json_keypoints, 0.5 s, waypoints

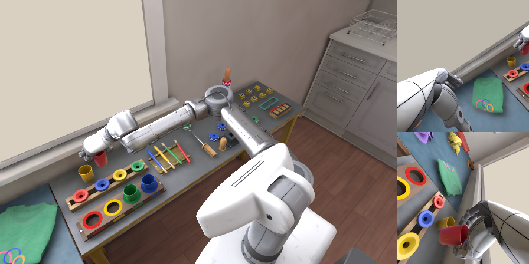R 725 28 164, 49 -14 -86, 28 96 0, 44, tips 13 19 134, 26 78 135, 7 80 135, -11 45 62. L 547 422 339, 0 0 -100, -100 0 0, 104, tips 9 10 133, 25 -112 135, 7 -113 135, -11 -113 131. Base. Camera 21 223 895, 49 -53 -69, -71 -70 3
{"right": {"points": [667.1, 45.4, 267.7, 716.5, -2.2, 164.2, 734.2, 59.2, 164.1], "thumb": [13.5, 19.2, 133.8], "index": [25.6, 78.5, 135.1], "middle": [6.8, 80.2, 135.3], "ring": [-10.7, 44.6, 61.5]}, "left": {"points": [547.7, 422.4, 458.7, 485.6, 422.3, 338.8, 609.3, 422.2, 338.5], "thumb": [8.8, 9.9, 133.1], "index": [24.9, -112.5, 134.8], "middle": [6.5, -112.6, 135.3], "ring": [-11.4, -113.2, 131.3]}, "base": [0.0, 0.0, 0.000]}

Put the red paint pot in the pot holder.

{"right": {"points": [576.0, 122.9, 276.6, 630.8, 88.0, 172.7, 639.6, 136.3, 172.7], "thumb": [13.5, 30.2, 132.3], "index": [24.8, 72.5, 134.1], "middle": [6.7, 74.3, 134.0], "ring": [-10.6, 46.0, 60.6]}, "left": {"points": [548.0, 422.3, 458.2, 486.0, 422.2, 338.3, 609.7, 422.2, 338.2]}, "base": [-0.1, 0.7, 0.000]}
